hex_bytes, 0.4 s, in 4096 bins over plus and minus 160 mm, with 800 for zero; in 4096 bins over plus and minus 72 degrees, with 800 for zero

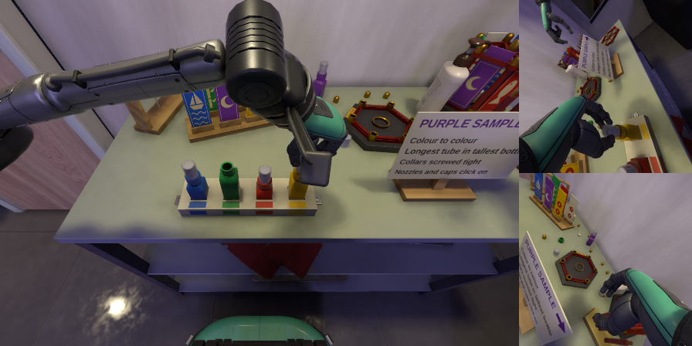R 526 170 369, 0 100 -1, -49 0 87, 38, tips 15 20 124, 23 73 125, 6 73 125, -10 40 66, -21 39 60. L 81 275 245, -10 97 20, -94 -2 -34, 15, tips 15 -31 124, 24 -60 125, 6 -61 125, -10 -43 56, -22 -42 51. Base. Head 0 40. Camera 1220, 0 79 61, 100 0 0

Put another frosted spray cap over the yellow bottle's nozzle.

80080080080080080099F80080080080080080080080080080080080080080080080C7FA817800800800FED800800800800800800800800800800800800800800800800800800800800
